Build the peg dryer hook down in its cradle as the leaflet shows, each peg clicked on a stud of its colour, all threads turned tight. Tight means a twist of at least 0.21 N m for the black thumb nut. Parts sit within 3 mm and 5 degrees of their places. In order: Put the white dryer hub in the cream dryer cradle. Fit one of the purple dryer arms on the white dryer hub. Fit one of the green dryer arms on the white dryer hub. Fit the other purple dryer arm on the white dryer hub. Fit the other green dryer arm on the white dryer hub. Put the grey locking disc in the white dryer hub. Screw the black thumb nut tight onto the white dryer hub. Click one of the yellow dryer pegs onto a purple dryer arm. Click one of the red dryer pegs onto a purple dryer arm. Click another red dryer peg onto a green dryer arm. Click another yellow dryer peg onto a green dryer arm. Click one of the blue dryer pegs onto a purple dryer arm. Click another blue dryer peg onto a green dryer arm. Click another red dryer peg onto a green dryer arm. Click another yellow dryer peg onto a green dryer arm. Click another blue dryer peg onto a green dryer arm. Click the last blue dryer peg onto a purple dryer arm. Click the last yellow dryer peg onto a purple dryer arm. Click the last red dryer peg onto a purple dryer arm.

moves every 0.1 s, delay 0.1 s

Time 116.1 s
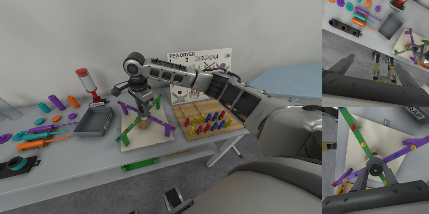C545 R480592337500600500429500571040e550551329 L408516297500600500591500542110e397483229 E476545

R500500500500446500500
R500500500500446500500
R499500500500446500500
R500500500500446500500
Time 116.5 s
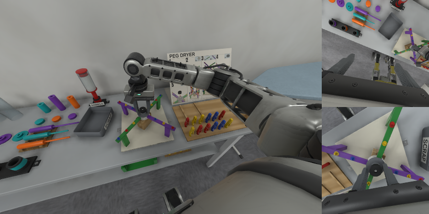C545 R480592337500600500401500486040e551549329 L408516297500600500591500542110e397483229 E476545

R500500500500446500500e501492502
R500500500500446500500
R500499500500446500500
R500500500500446500500
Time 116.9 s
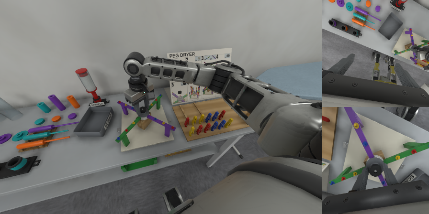C545 R479592337500600500443500418040e551546330 L408516297500600500591500542110e397483229 E476545

R500500500500446500500
R500500500500446500500
R500500500500446500500e501494501
R500500500500446499500
